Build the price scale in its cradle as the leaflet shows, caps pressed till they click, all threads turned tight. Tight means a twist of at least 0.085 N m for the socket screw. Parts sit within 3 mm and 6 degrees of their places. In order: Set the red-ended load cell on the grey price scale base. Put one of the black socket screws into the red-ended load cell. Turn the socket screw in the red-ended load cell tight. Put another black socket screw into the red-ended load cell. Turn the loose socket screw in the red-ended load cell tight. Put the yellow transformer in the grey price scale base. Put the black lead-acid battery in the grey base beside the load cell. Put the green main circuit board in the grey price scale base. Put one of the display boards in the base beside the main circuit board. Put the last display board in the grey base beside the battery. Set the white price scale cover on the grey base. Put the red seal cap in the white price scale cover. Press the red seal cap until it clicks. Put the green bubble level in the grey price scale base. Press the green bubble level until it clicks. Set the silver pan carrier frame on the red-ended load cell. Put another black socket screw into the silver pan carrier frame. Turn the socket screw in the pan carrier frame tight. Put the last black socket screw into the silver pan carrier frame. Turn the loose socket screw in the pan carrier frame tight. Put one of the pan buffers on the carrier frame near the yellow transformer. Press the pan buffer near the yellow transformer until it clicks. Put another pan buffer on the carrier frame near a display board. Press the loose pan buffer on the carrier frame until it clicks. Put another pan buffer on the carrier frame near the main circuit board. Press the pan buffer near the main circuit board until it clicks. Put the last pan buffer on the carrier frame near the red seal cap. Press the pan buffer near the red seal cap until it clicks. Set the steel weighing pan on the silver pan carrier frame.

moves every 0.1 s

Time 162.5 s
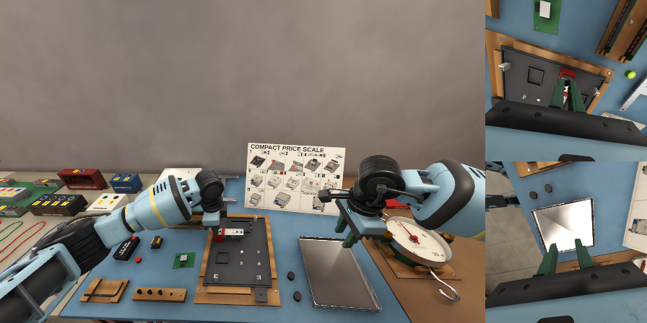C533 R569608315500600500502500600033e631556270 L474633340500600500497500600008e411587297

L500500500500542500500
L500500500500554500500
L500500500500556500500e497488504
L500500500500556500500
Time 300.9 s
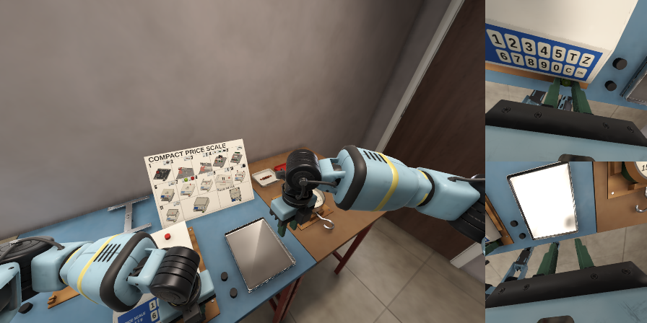C533 R532609321500600500588500548033e604554295 L469641286500600500588500548016e391587286

hold
hold
hold
hold
L500502500
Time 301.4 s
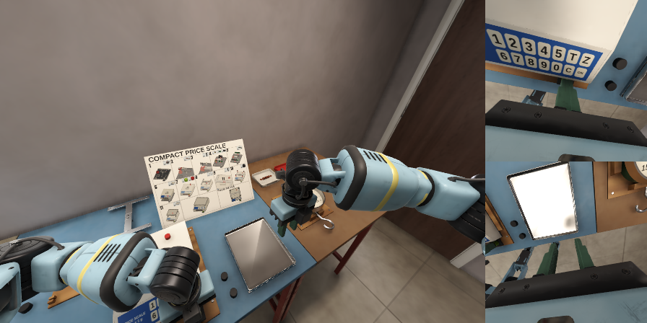C533 R532609321500600501588500548033e604554295 L469641286500600500588500548000e391587286

L500505500
L500508500
L500509500
L500512500
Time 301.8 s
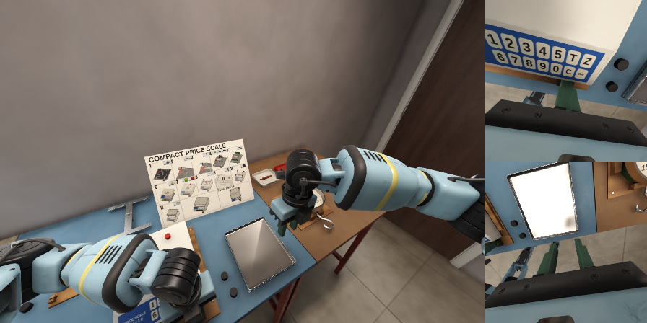C533 R532609321500600501588500548033e604554295 L469643286500600500588499548000e391588287

L500514500
L500516500
hold
hold
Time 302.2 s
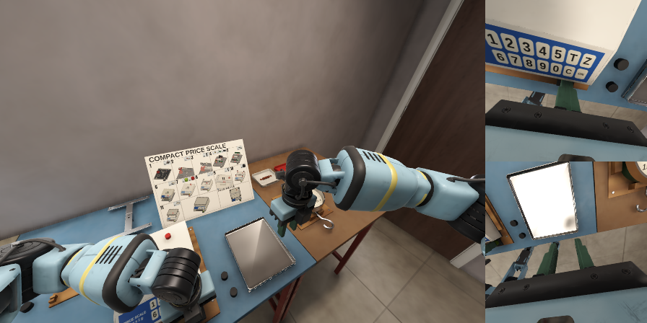C533 R532609321500600500588500548033e604555295 L469643287500600501588499548000e391588287

hold
hold
L500512500
L500508500
L500504500
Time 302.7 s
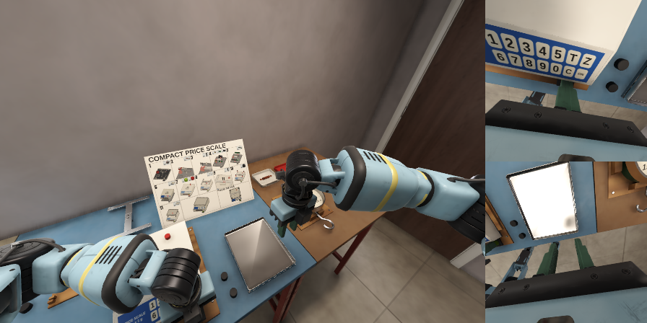C533 R532609321500600500588500548033e604555295 L469643286500600500588500548000e391588286

L500499500
L500492500
L500482500
L500469500e501483509
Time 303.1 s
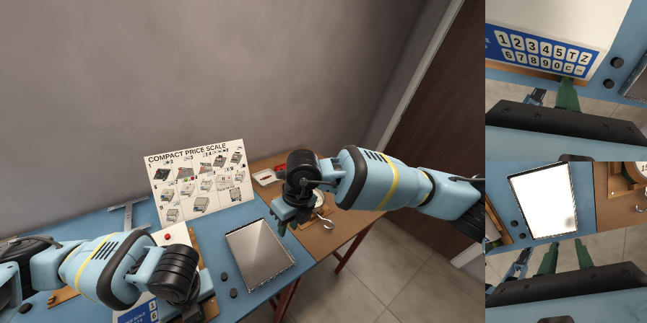C533 R532608321500600501588500548033e604554295 L469637286500600500588500548000e391587287

L499460501500500500540e501478511
L494462505500500500540e497478507
L488471511499500501540e489480500
L478484520e479483490
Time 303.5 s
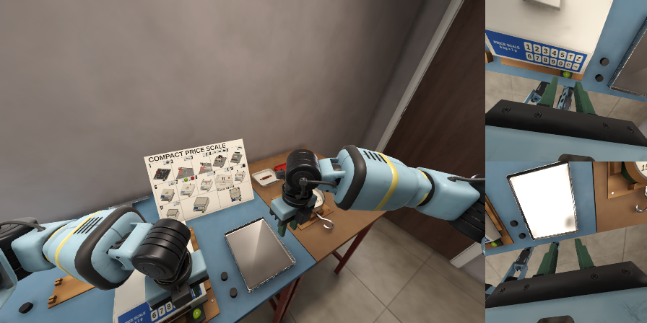C533 R532608321500600501588500548033e604555295 L465622290500600500588500548039e389578290

L468495528500500500500e469485481
L462503532
L460504534
L460503535
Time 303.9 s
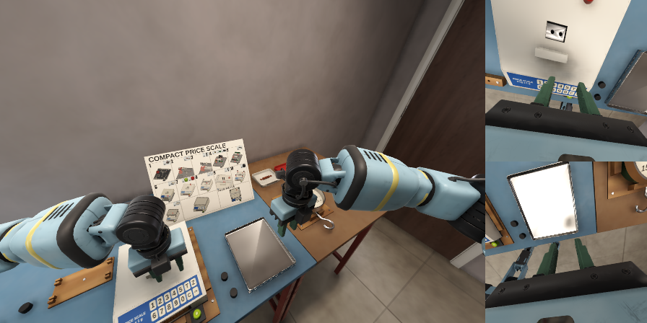C533 R532608321500600501588500548033e604554295 L448623303500600500588500548043e377572280

L459504535
L459504535
L459504535
L460504534
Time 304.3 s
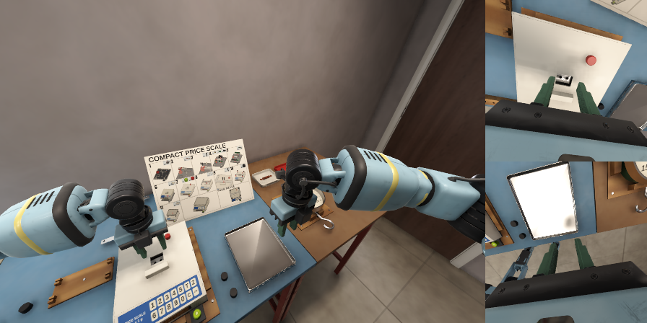C533 R532608321500600501588500548033e604554295 L430624318501600500587500548043e369568272

L460504535
L460504535e497494497
L459504535e499494500
L460503535
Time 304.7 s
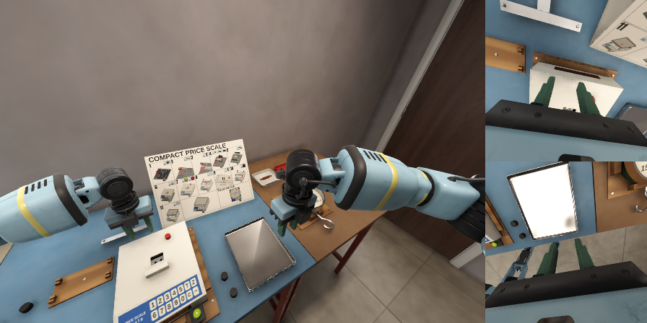C533 R532609321500600501588500548033e604554295 L413625334501600500587500549043e368566271

L459504535
L460504535
L460503536
L460503535
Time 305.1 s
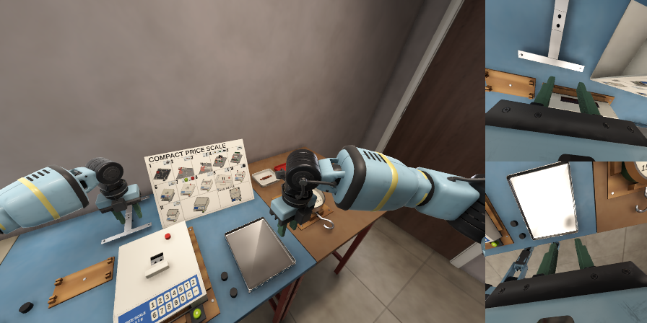C533 R532609321500600501588500548033e604554295 L397627347501600499587499549043e370566275

L460504535
L463505533
L467506531
L475515523
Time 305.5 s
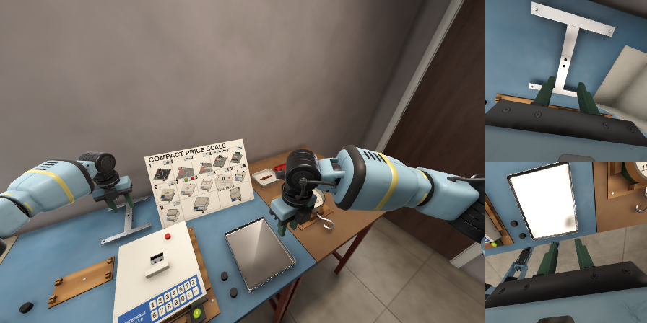C533 R532609321500600501588500548033e604554295 L379629362501600500587499549043e379567284

L485525515
L493527507
L498522503
L500513500
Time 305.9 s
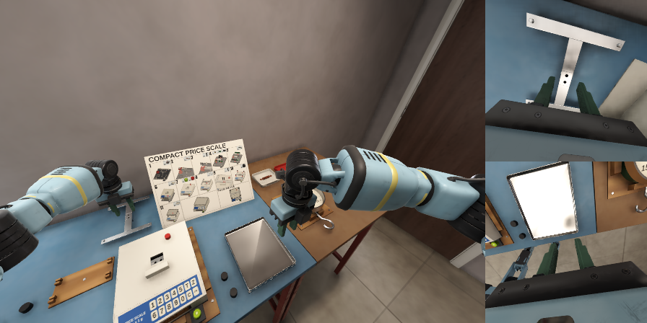C533 R532609321500600501588500548033e604554295 L376639364501600500587500548043e386571289

L501505500
hold
hold
hold
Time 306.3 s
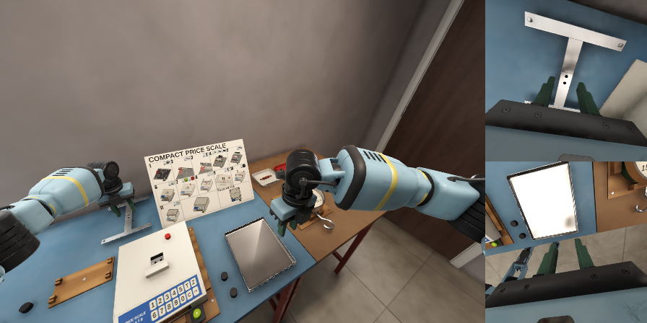C533 R532609321500600501588500548033e604554295 L376640365501600500587500548043e386572289

L500507500
L500513499
L500516499
L500514500
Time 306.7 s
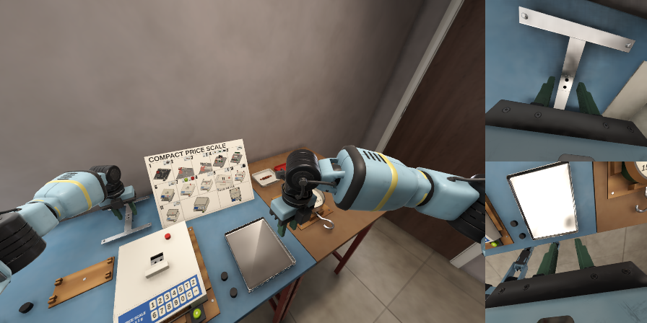C533 R532609321500600500588500548033e604554295 L376645364501600500587500548043e387574290

L500509500
hold
hold
L500500500500500500460
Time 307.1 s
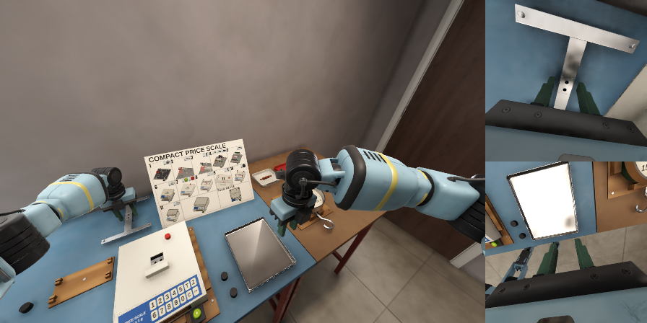C533 R532609321500600501588500548033e604554295 L376646364501600500587500548043e388575290

L500501500500500500460
L500500500500500500460
L500500500
hold
hold
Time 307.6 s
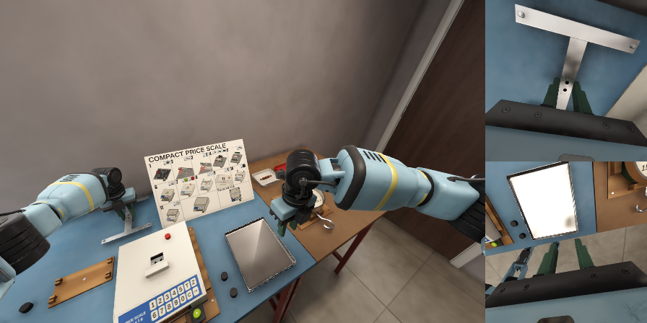C533 R532609321500600501588500548033e604554295 L376646364501600500587500548025e388575290

L500492500
L500482500e492489498
L500468500e488482496
L501459498500501500500e485481494
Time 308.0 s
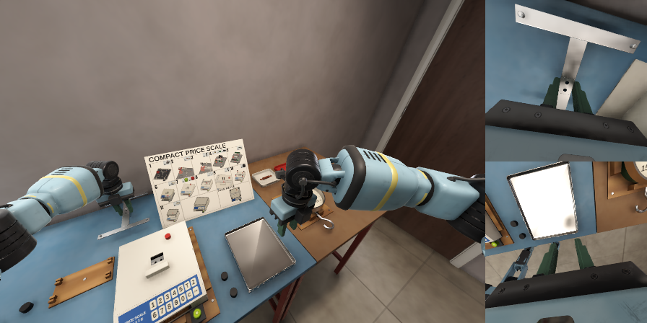C533 R532609321500600501588500548033e604554295 L376637364500600500588500548025e385571289

L503462490500504500500e478484486
L505471480499507500500
L507483468499511500500
L510491458500514499500
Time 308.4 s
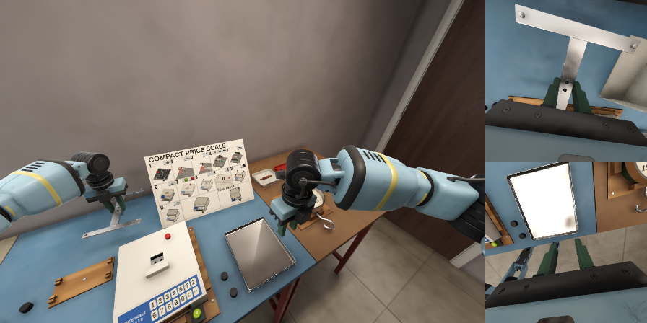C533 R532609321500600500588500548033e604554295 L379626354500600500593500536025e374566280

L513496451500517499500
L516495449500519499500
L520495449499521500500
L522495450499523500500
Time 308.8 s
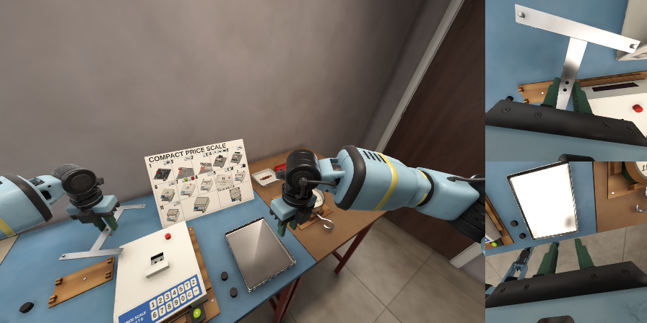C533 R532609321500600500588500548033e604554295 L386624333499600500600501508025e362563262

L526495453499525499500
L530495456499527499500
L535494462499530499500
L539494468499531499500
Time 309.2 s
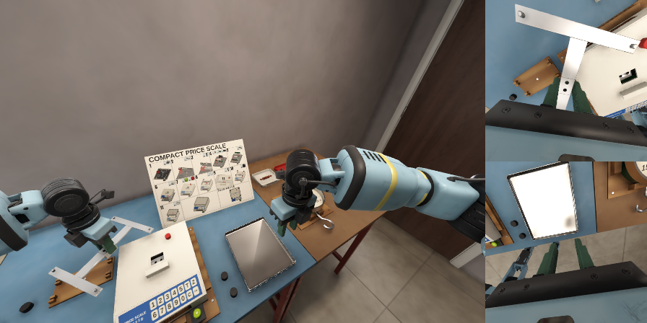C533 R532609321500600500588500548033e604554295 L400622315500600500594500467025e357560252

L543493477500531499500e502499507
L546493487500531499500e507502519
L548494498500531500500
L549494506500530500500
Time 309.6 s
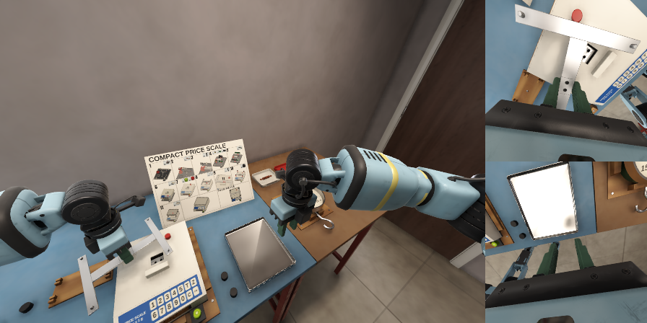C533 R532608321500600501588499548033e604554295 L417619310499600500573501432025e360561259

L543501509499525499500
L534507511500519499500
L521513507500511500500
L509516503500505500500
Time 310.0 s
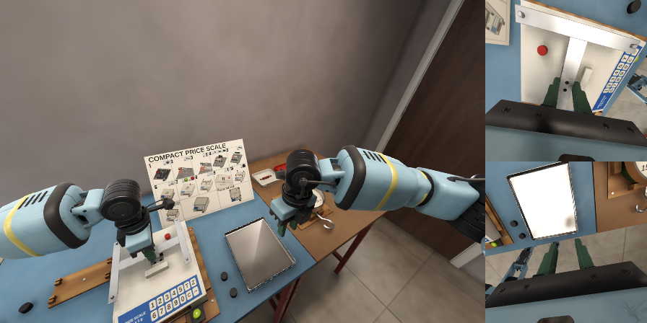C533 R532609321500600500588500548033e604554295 L432623314499600499550500413025e368566272

L502511501
L500504500
hold
hold
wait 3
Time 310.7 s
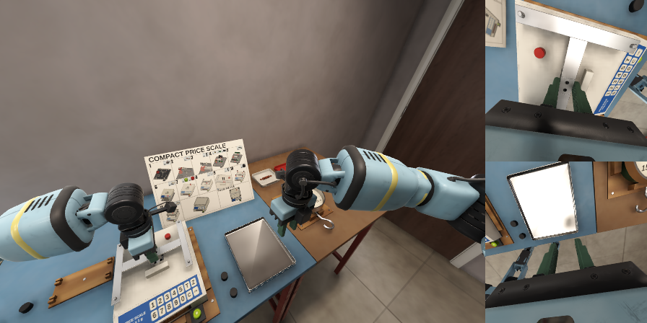C533 R532609321500600501588500548033e604554295 L433625314500600499549500413025e369568272

L502500501
L503501501
L502503501
L500505500
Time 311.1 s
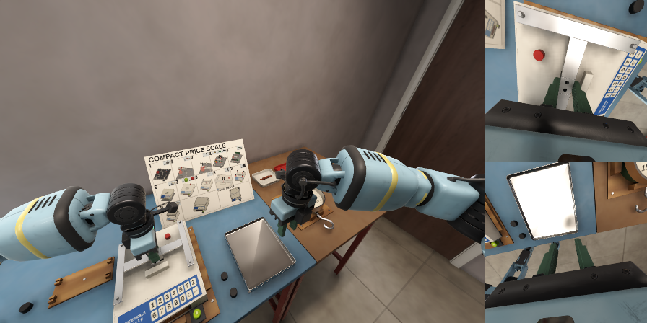C533 R532609321500600500588500548033e604554295 L433626315500600499549500413025e369568272

L500507500
L500507500
hold
hold
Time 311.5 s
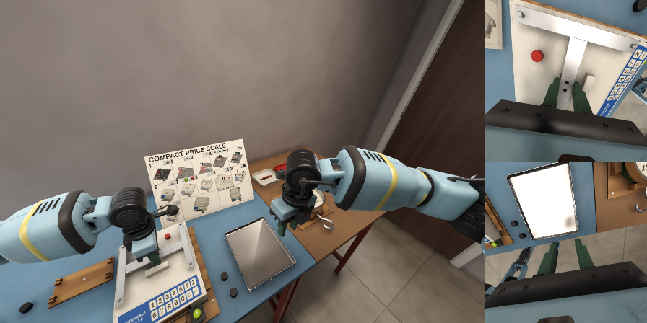C533 R532609321500600500588500548033e604554295 L433628315500600499549500413025e369569272

hold
R507498498 L500502500
R516496496 L500504500
R528493492 L501505499
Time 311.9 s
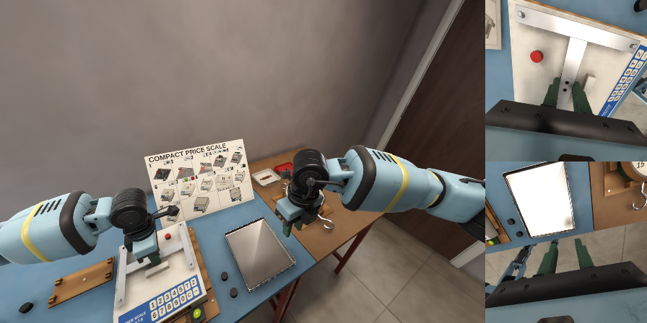C533 R535608320500600501588500548033e607554293 L433629315500600499549500413025e370570272

R539491489e533492477 L501505499501500500510
R546489488 L500503500501500500508e500498500
R546490487 L500500500
R539496489 L500494500
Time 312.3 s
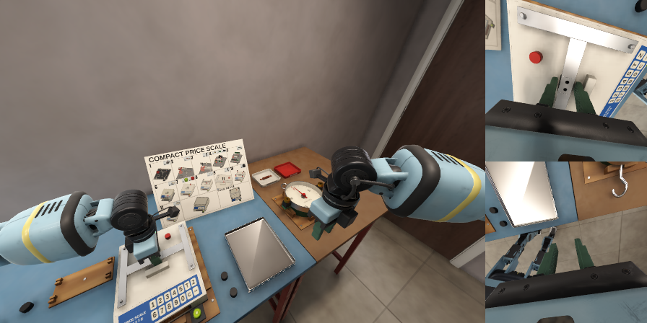C533 R556603315500600501588500548033e622551281 L433630315500600500549500413033e369569272

R529506492 L500488499
R517512496 L499476497
R507515498 L499469491
R502510499 L500468482
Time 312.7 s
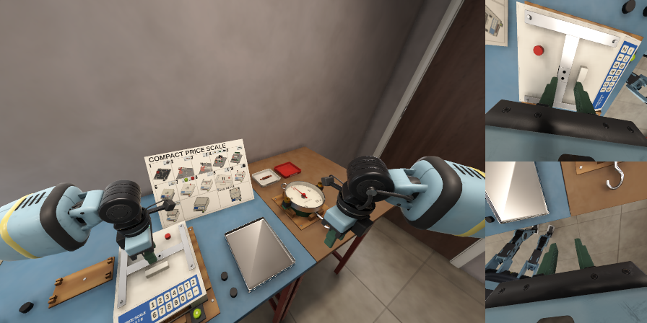C533 R562609313500600500588500548033e628553274 L433620312500600501549501413033e368566271

R500503500 L500472475
L500480475
L500490481499500500500
L500501489
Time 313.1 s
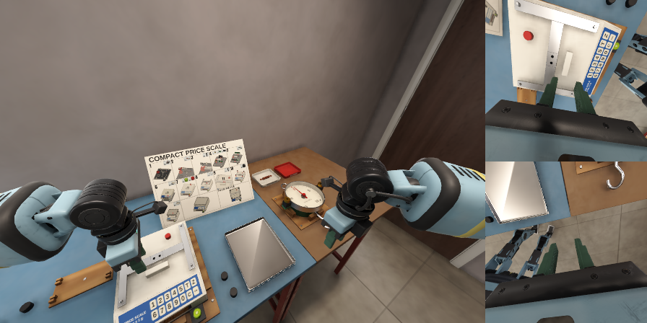C533 R562609313500600500588500548033e628554275 L434613303500600500549500413033e365563268

L501508495
L500507498
hold
R500500500 L500500500
hold
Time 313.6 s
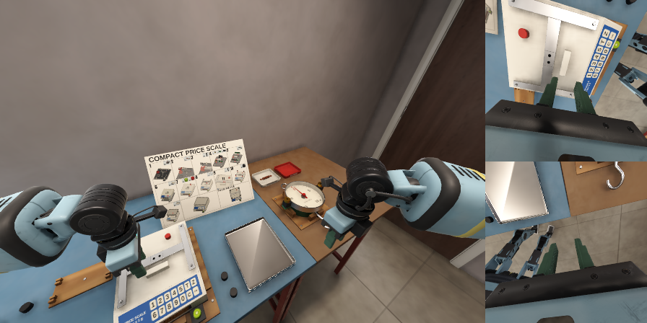C533 R562609313500600500588500548033e628554274 L434615301500600500549500413033e365563267

B500500501
B499501508
B498502520
B498502535
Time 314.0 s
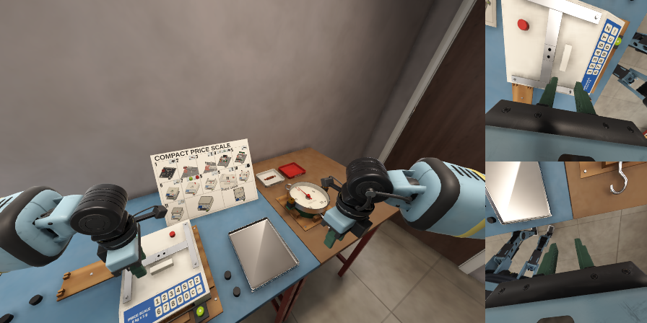C533 R562609313500600500588500548033e628554273 L434615301500600500549500413033e365563269

B497503548
B496504559
B495505566
B495505572
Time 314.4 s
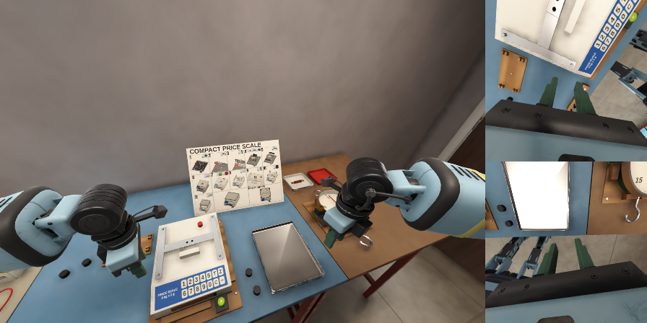C533 R562609313500600500588500548033e629554271 L434615301500600500549500413033e366563271

B494505573
B494505573
B495504567
B496504560
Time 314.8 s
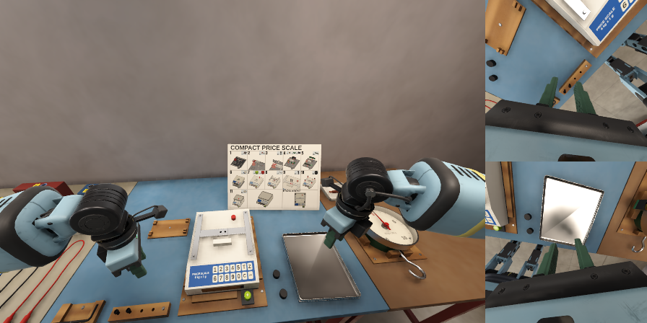C533 R562609313500600500588500548033e629554272 L434615302500600500549500413033e366563271

B497503550
B498503538
B498502524
hold
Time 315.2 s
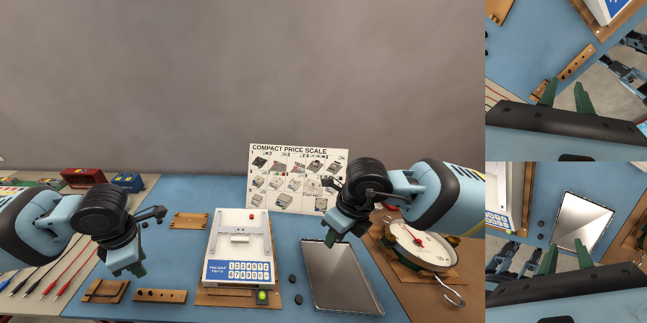C533 R562609313500600500588500548033e628554274 L434615302500600500549500413033e365563268

hold
hold
hold
hold
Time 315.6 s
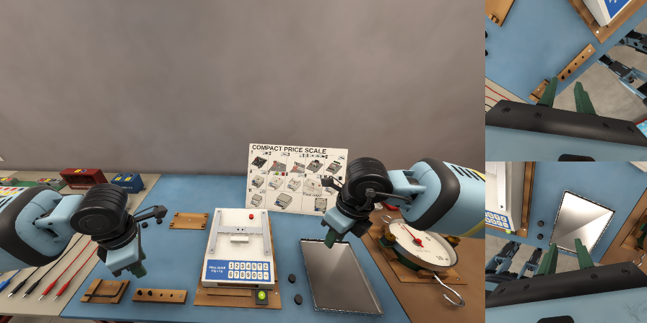C533 R562609313500600500588500548033e628554274 L434615301500600500549500413033e365563267

hold
hold
hold
L500506499500500500486
L499514497
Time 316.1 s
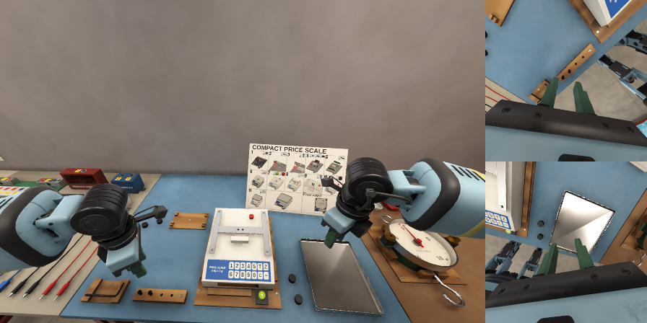C533 R562609313500600500588500548033e628554274 L434616301500600500549500413023e365564267

L498525494
L498533492500501500500
L498537491
L499536492
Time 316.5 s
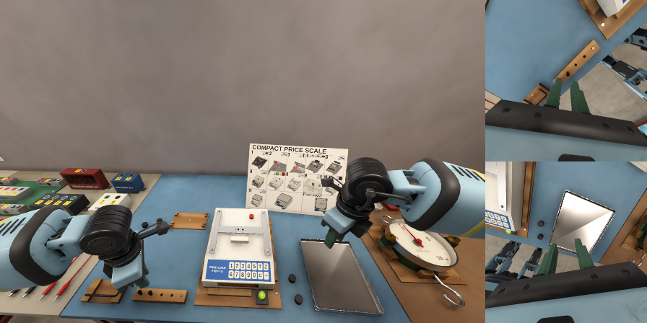C533 R562609313500600500588500548033e628554274 L433629299500600500548500412019e364568265

L499529494
L500519497
L500508499
hold
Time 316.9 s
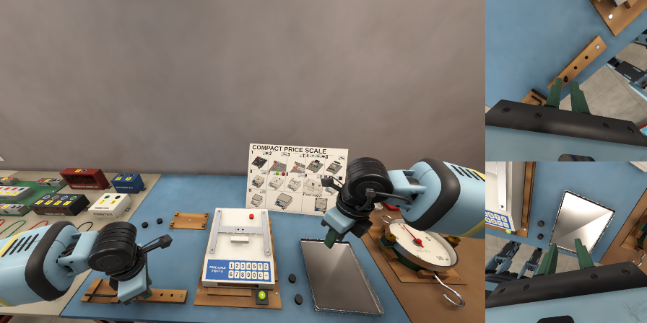C533 R562609313500600500588500548033e628554274 L433638297500600500548500412019e365572263

hold
hold
L500500500
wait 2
L500505500
L500510500
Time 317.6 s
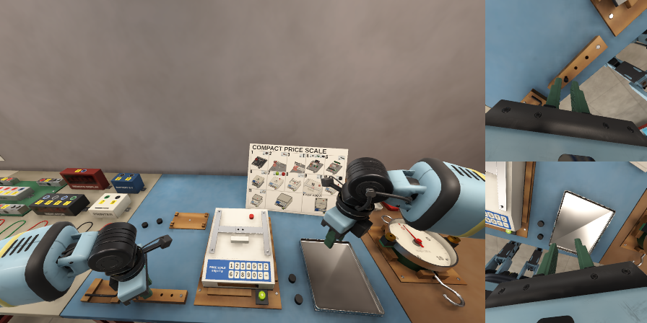C533 R562609313500600500588500548033e628554274 L433639297500600500548500412019e365572263

L500512500
L500511501
L500507500
hold
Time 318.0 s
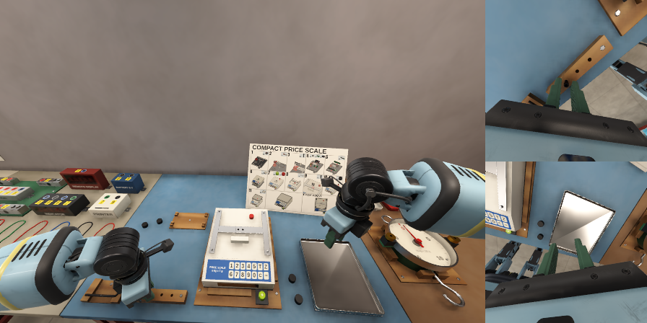C533 R562609313500600500588500548033e628554274 L433643297500600500548500412019e365574263

hold
L500500500500500500481
hold
hold
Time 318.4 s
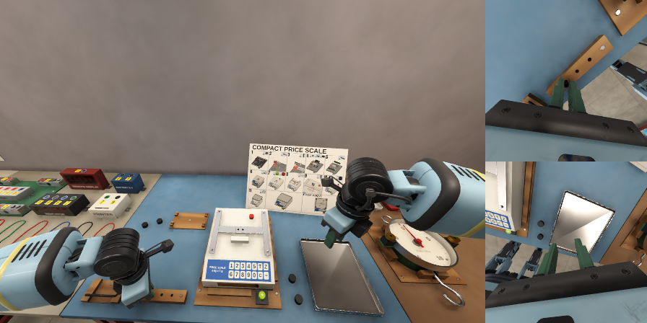C533 R562609313500600500588500548033e628554274 L433643297500600500548500412009e365574263

hold
hold
hold
L500491501
L500481501
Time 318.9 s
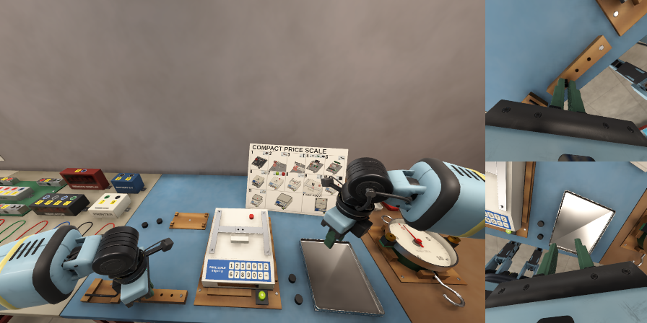C533 R562609313500600500588500548033e628554274 L433641297500600500548500412008e365573263

L501469501
L503461502500499500500e498484505
L512464508500494500500
L523473515500488500500
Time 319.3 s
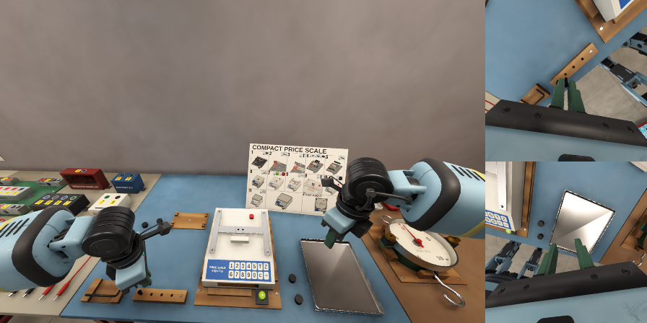C533 R562609313500600500588500548033e628554275 L436626299500600500554500416008e365568266

L534483523499483500500
L542489529499480500500
L545491531500479500500
L546491530501478500500
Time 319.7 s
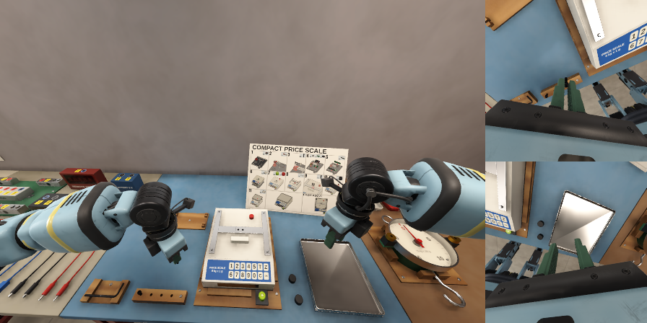C533 R562609313500600500588500548033e628554274 L454620311500600499576500435008e379572283

L546491530501477500500e545502535
L545492530500478500500e545499531
L545492530500478500500
L545492530501478500500
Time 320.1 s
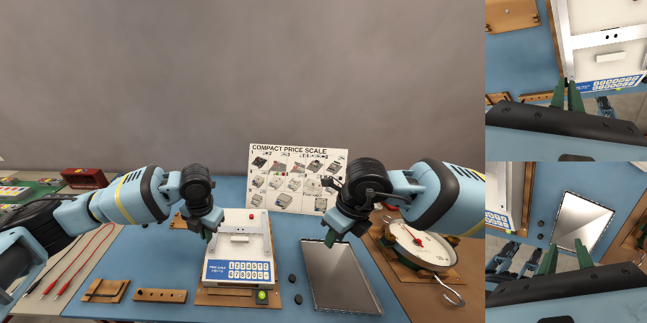C533 R562609313500600500588500548033e628554274 L474617325500600499593500464008e399572298

L545491530501478500500
L544492529501479500500
L538499525501482500500
L529506520501486500500
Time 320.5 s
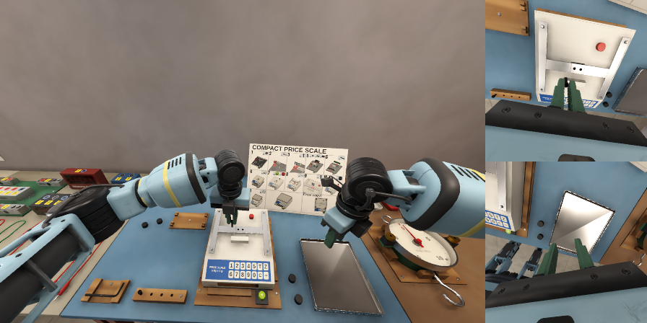C533 R562609313500600500588500548033e628554274 L491615336500600500600500493008e420571305

L516513511500492500500
L506516505500496499500
L501512502
L500504500
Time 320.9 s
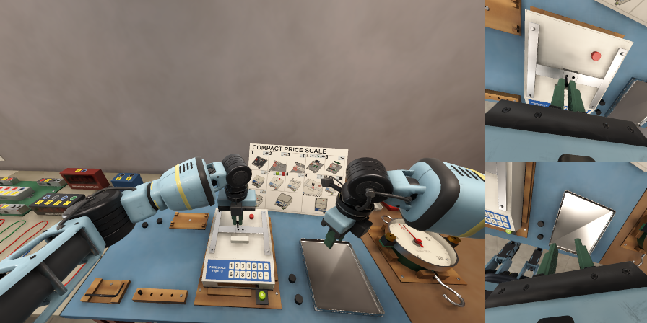C533 R562609313500600500588500548033e628554274 L494620339500600500600500499008e425574306

hold
hold
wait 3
L501501500500501500500
L501501500501501501500
